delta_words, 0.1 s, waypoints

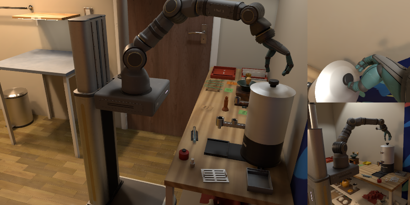R 430 297 904, 0 100 0, 84 0 -54, 41, tips 13 12 105, 20 65 105, 5 66 106. Base. Camera 661, 0 42 91, 100 1 0

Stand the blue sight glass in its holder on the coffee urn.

R up 4 tipaway 0 open 1t500500500m500500500 B500500500
